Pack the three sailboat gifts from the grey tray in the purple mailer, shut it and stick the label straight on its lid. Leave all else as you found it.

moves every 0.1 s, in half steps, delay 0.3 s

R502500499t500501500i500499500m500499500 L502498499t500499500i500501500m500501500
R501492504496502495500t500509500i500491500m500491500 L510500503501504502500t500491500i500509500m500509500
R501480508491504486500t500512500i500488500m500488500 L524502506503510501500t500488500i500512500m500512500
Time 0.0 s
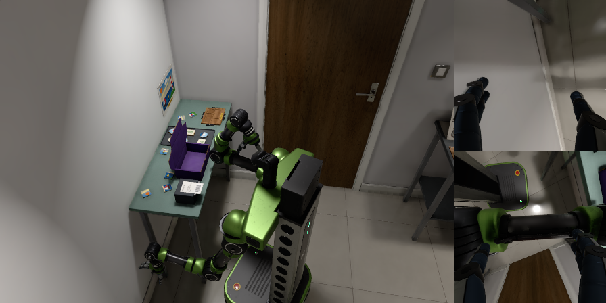C544 R518826584500600500414500552126t500425646i512574647m488574647e475848612 L367973490453588509574545451126t500575645i512426647m488426647e463929473

R501466515482508477500t500511500i500489500m500489500 L541506512505520502500t500489500i500511500m500511500
R501456519478510470500t500510499i500490499m500490499 L556508517507526502500t500489500i500511500m500511500
R498450522472510466500t500511500i500489500m500489500 L562508521507530502500t500489500i500511500m500511500
R497450525471510464500t500511500i500489500m500489500 L564508522507532502500t500489500i500511500m500511500
R495452526469510463500t500512500i500488500m500488500 L565506524507534502500t500489500i500511500m500511500
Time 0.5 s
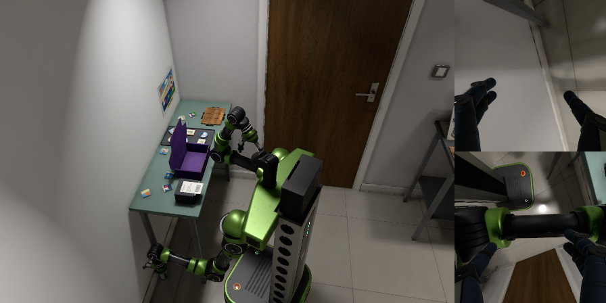C544 R518823585506600495416508553109t500436646i512562647m488562647e476849613 L370974491453587512572546448109t500564646i512438647m488438647e467930472

R496454527467510465500t500504500i500497500m500497500 L567506524506536500500t500489500i500511500m500511500
R495456526466508466500t500517499i500487500m500487500 L566504522506536500500t500489500i500511500m500511500
R495458526464508467500t500502500i500498500m500498500 L565504520506534500500t500489500i500511500m500511500
R494462524464508467500t500515498i500487499m500487499 L565504520506534500500t500489500i500512500m500512500
R496466523463510469500t500496500i500502500m500502500 L565504520506534500500t500488500i500512500m500512500
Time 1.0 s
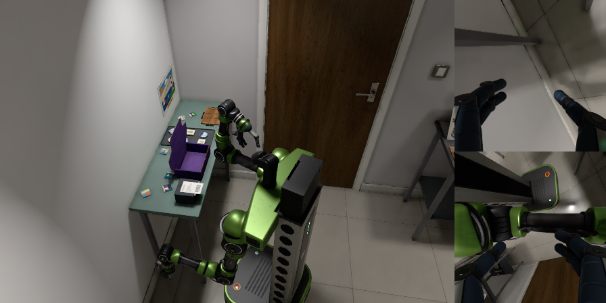C544 R517812590533590471428544553078t500452646i512547647m488547647e481854619 L385975496458586529555550433073t500546646i512455647m488455647e480934469

R498470518461510472500i500503500m500503500 L565504520506536498500t500498500i500501500m500501500
R503474514460510475500 L565504518506534498500t500488497i500509498m500509498
R503478507458508475500 L566504515504534499500t500495500i500505500m500505500
R501482504457510478500 L565504514504534499500t500489497i500508498m500508498
R497484499455510483500 L564502512504536499500t500480493i500517496m500517496
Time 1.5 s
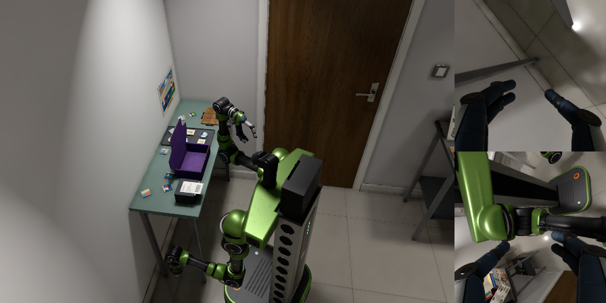C544 R517805594547571448442569543066t500458645i512541647m488541647e487862624 L398976501466585541539552424046t500532646i512469647m488469647e491935466

R495484498454512486500 L564502512504536499500t500502501i500500501m500500501
R491484499454514487500 L566502509504534499500i500496502m500496502
R489484500454514487500 L566502509504534499500
R487484501455516489500 L565502507503534497500
R484486502453518490500 L564502505503536497500
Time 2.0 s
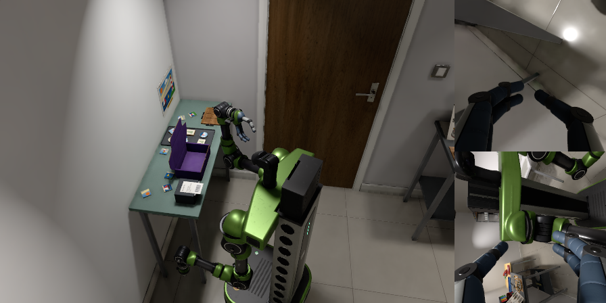C544 R516799594552540424458589519071t500455646i512544647m488544647e494875624 L413977504480584551518554418022t500519643i512480645m488480645e501935463

R480486503456518491500 L562500504503536497500
R479486506455520489500 L562500504504536499500
R478484509455520489500 L561500502502534499500
R476484511455522489500 L560500500502534499500
R473484514457522489500 L559500499502534499500
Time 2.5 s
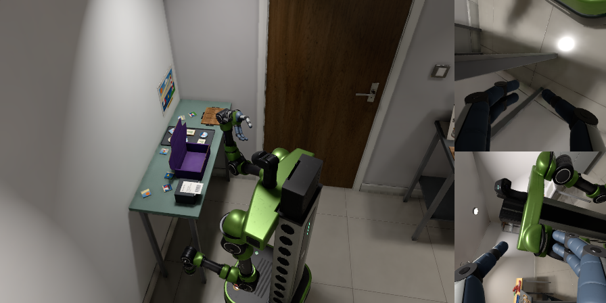C544 R513796595543509410466594493071t500455646i512544647m488544647e500887622 L427978506496583556497556417035t500527646i512474647m488474647e509934460

R470486516457522489500 L558498499502534499500
R469488518459522488500 L557500497501536497500
R468490523458524486500 L557498497501536497500
R465490526460524485500 L556498496503536497500
R463492531459524483500 L555498494504534499500
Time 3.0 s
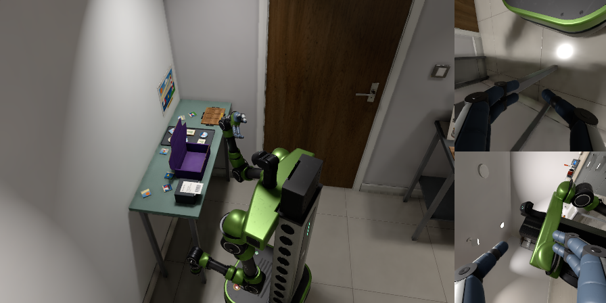C544 R506792598528476407470590468071t500455646i512544647m488544647e506899618 L440978507510582556477557421036t500527646i512474647m488474647e516932456

R462494534459522483500 L553498493504534499500
R460496537459522482500 L552498491502534499500
R460500537460522479500 L551498489502534499500
R459504539462524478500 L551498487502534499500
R457508540463524476500 L551498487502536499500
